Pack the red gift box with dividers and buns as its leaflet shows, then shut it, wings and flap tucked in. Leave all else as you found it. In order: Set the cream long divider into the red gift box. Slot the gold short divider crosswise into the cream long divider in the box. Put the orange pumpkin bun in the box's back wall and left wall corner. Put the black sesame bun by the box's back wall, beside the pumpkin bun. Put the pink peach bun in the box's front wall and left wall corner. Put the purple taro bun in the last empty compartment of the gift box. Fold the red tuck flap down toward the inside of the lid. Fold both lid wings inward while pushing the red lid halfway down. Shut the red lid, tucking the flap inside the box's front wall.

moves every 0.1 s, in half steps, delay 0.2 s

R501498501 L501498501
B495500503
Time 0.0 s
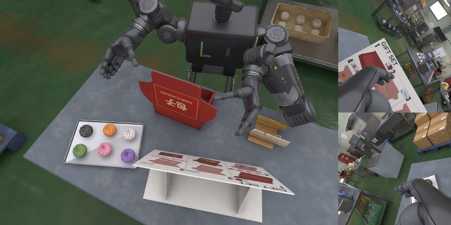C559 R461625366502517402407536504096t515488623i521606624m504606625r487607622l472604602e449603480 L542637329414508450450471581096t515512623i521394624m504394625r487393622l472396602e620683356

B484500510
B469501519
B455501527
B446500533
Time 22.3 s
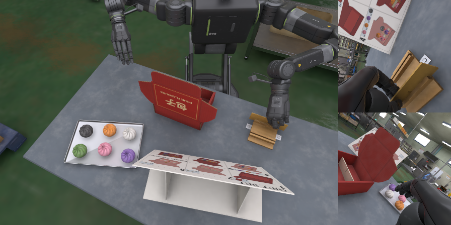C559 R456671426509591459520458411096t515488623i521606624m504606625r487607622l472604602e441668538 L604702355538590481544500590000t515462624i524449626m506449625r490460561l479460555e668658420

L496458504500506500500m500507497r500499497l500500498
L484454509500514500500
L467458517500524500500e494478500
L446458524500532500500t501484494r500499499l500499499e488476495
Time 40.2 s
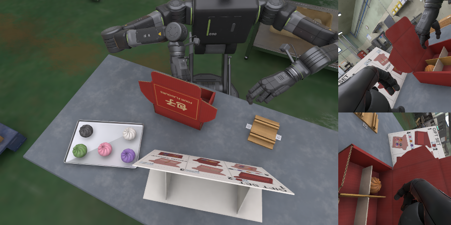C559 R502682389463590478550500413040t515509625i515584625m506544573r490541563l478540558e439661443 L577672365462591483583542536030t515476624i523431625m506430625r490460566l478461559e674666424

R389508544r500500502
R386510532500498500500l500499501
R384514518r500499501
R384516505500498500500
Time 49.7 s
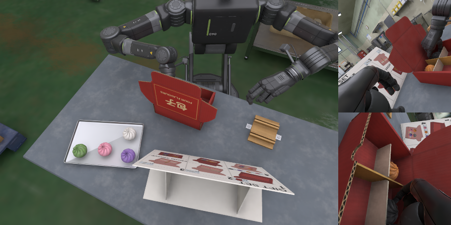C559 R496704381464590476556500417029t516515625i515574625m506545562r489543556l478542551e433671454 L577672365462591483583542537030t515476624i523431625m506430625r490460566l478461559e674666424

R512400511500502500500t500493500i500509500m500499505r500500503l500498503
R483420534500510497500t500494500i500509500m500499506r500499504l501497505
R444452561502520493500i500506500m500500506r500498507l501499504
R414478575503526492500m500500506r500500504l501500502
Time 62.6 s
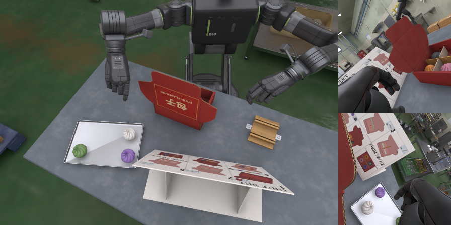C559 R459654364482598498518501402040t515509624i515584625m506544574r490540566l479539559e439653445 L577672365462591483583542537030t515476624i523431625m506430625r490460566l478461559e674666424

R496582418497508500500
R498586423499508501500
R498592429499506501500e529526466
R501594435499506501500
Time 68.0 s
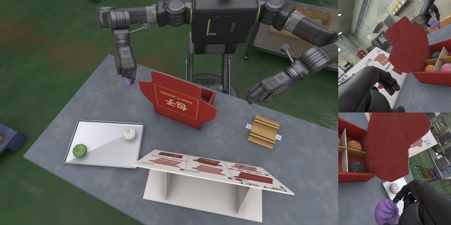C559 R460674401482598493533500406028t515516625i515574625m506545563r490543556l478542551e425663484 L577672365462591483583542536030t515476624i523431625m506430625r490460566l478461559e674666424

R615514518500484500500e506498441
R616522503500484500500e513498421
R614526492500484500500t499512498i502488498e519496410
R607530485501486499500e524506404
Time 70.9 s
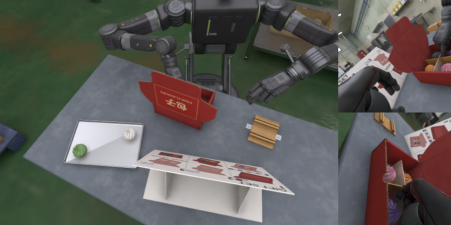C559 R505704399484598490555500416028t515516624i515574625m506545563r490543556l478542551e431672460 L577672365462591483583542536030t515476624i523431625m506430625r490460566l478461559e674666424

R515420508t500498500i500502500e511468471
R514402509500502500500t500493500i500508500m500499505r500498504l500499504
R494392511495508497500i500509500m500499506l500499503
R465396512488514492500t500496500m500500506r500498507l501498506
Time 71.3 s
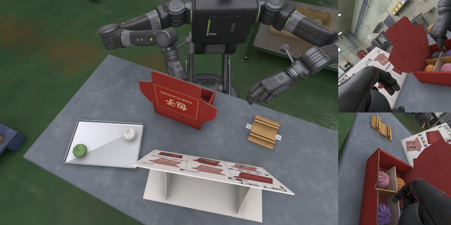C559 R507693400484598489555500416031t515514624i515576626m506545563r490543556l478542551e432669456 L577672365462591483583542536030t515476624i523431625m506430625r490460566l478461559e674666424

R437402508484518491500m500500506r500500504l500499503
R420408504481518490500m500500505r500500504l500500503
R412416498481520490500l500500502
R411422491482520489500m500500502r500500502
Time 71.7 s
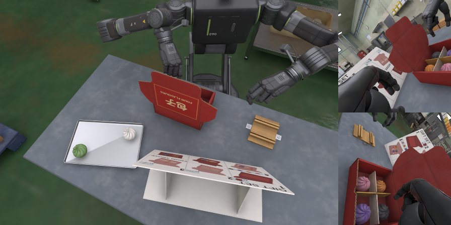C559 R500673401488598482546490412040t515509624i515584626m506544571r490541563l478540557e431662460 L577672365462591483583542536030t515476624i523431625m506430625r490460566l478461559e674666424

R409430480482520489500r500500502
R405436467481518490500l501500501
R409454450481518490500r500499501
R414470435481520490500
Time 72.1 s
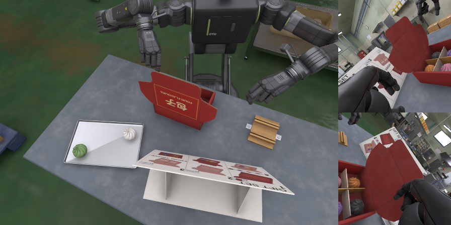C559 R482658398492596472533476409040t515509624i515584626m506544574r490541565l478539558e427661473 L577672365462591483583542536030t515476624i523431625m506430625r490460566l478461559e674666424

R426494418481520490500
R437512409481520490500
R450528402481518490500
R457534401481518490500
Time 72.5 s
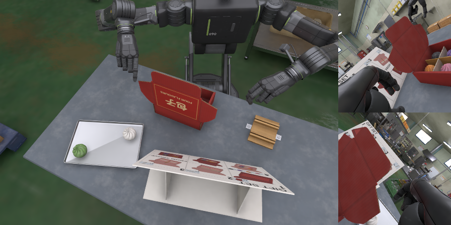C559 R465654383494592461519462409040t515509624i515584626m506544574r490540566l479539559e426662477 L577672365462591483583542537030t515476624i523431625m506430625r490460566l478461559e674666424

R463536405482518492500e504510472
R465534413482516492500
R474526432486512494500
R481518452490510495500
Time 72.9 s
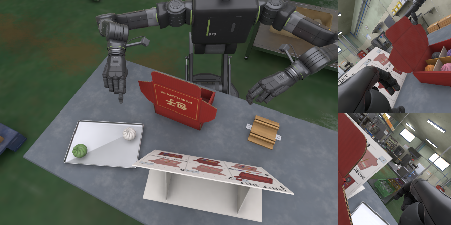C559 R456660363494587451505451413040t515509624i515584626m506544574r490540566l479539559e427665473 L577672365462591483583542537030t515476624i523431625m506430625r490460566l478461559e674667424

R493508474
hold
R504498502499500501500
hold
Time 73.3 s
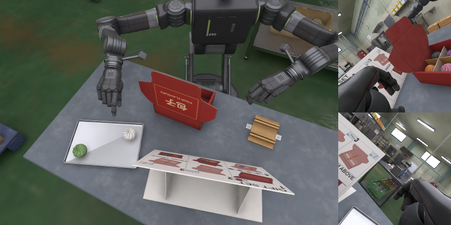C559 R452664354494584447499447416040t515509624i515584626m506544574r490540566l479539559e428666469 L577672365462591483583542536030t515476624i523431625m506430625r490460566l478461559e674667424

hold
hold
B499500499
B491502494
B476506484
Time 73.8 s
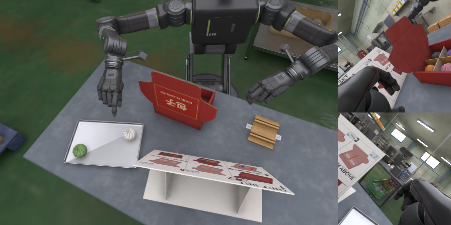C559 R452664355494584446499446416040t515509624i515584626m506544574r490540566l479539559e428666469 L577672365462591483583542537030t515476624i523431625m506430625r490460566l478461559e674667424

L504494510499500501500 B462509474
B453511468
B451512467
B459510473
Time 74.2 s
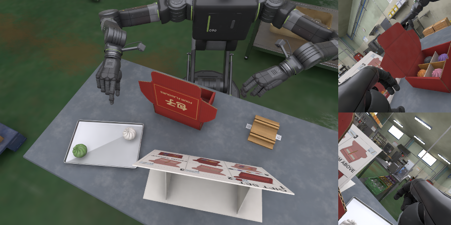C559 R447664372491584447495446416040t515509624i515584626m506544574r490540566l479539559e429666484 L572672376461591485585542532030t515476624i523431625m506430625r490460566l478461559e673667428

B472507481
B488503491
hold
hold
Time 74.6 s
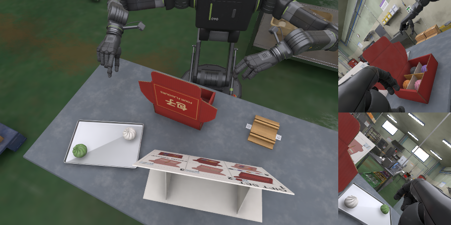C559 R443663398487584447488446417040t515509624i515584626m506544574r490540566l479539559e433666512 L568672393459591487587542525030t515476624i523431625m506430625r490460566l478461559e672667437

hold
hold
hold
hold
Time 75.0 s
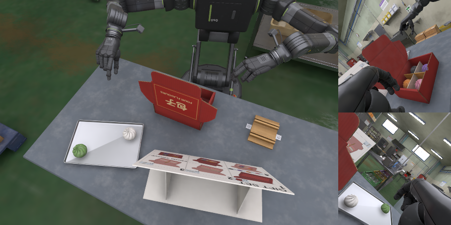C559 R442664396487584448488446416040t515509624i515584626m506544574r490540566l479539559e433667513 L567673390460591488587542526030t515476624i523431625m506430625r490460566l478461559e671667437

hold
hold
hold
hold
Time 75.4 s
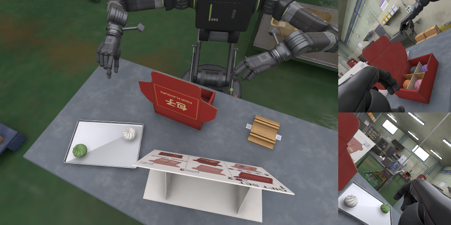C559 R443664397487584448488446417040t515509624i515584626m506544574r490540566l479539559e433666513 L568672391460591488587542525030t515476624i523431625m506430625r490460566l478461559e672667437

hold
Rt500498500i501503500m500500504
Rt500491501i503511501m499505523
Rt500484500i505514501m498528544
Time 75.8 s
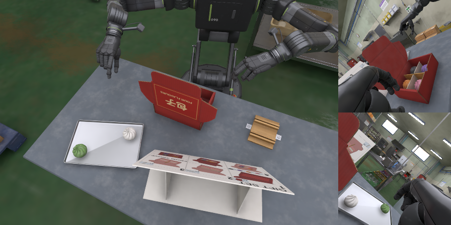C559 R443664397487584448488446417040t515509624i515584626m506544574r490540566l479539559e433666513 L568672391460591488587542525030t515476624i523431625m506430625r490460566l478461559e672667437

Rt500483498i506517498m498551543
Rt500488498i506510498m501554525
Rm503532506
Rm502516500
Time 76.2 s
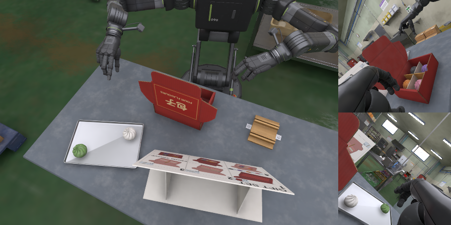C559 R443664397487584448488446417085t515492624i521602625m504581624r490540566l479539559e433666513 L568672391460591488587542525030t515476624i523431625m506430625r490460566l478461559e672667437

hold
R504498499t500502501i500497501m500496500 L500496500t500503500i500497500m500497500
R518496484t500508502i500491501m500489500 L489490497497494505500t500508500i500491500m500491500
R536496465t500511502i500488501m500489500 L474482491491488511500t500514500i500486500m500486500
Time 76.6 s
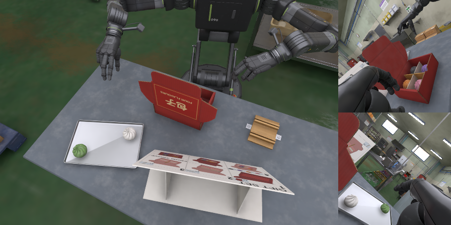C559 R443664397487584448488446417096t515488623i524605625m506606626r490540566l479539559e433666513 L568672391460591488587542525031t515476624i523431625m506430625r490460566l478461559e672667437

R555496445t500513501i500489500m500488500 L458476486485482516500t500517500i500484500m500484500
R564496434i500490500m500490500 L447470483482478519500t500518500i500483500m500483500
R566496433i500497500m500495500 L440468484482474522500t500518500i500483500m500483500
R560494438t500504499i500497500m500497500 L438464485480474523500t500515499i500488500m500485500
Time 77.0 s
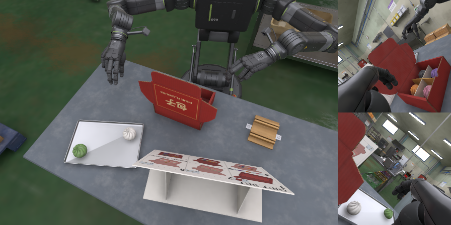C559 R450664388487584448488446416074t515502626i524591626m506590626r490540566l479539559e435667505 L561669388454586478581551530063t515492625i523414625m506414625r490460566l478461559e670666436

R549494453497502500500t500497500i500501500 L437464487480476523500
R537496467t501502500i500497499m500496499r500500499 L436464485479476524500i500496499
R519498483m500499500r500500501 L434464484479474524500
Rt500501499i500498500r500500501 L434464484480472523500
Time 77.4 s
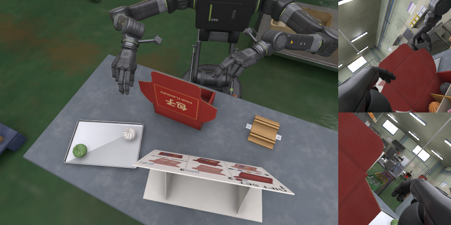C559 R461663377487584447488446417068t515503625i524588626m506586625r490540566l479539559e440668490 L548662384447575460566566535096t515510624i523399625m506397625r490460566l478461559e663666432

Rt500502499 L434462484480472523500
Rt500499500 L433462482479474524500
Rt500504500i500497500m500498500r500500499 L432464481479474524500
Rt500502500i500500499m500501500 L430468479479472522500e387544494
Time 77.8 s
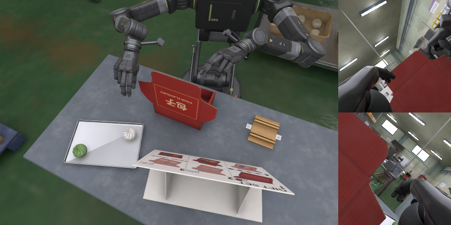C559 R462663375487584447488446417064t515506624i524585626m506585625r490540567l479539559e441669487 L534654380445560441549580536096t515510624i524396625m506396625r490460566l478461559e647676426

Ri500501500m500501500 L430472476479472522500e385540501
L430476476479474522500e383538511
L431488474480474523500e387540518
L436496474482476522500e397530523
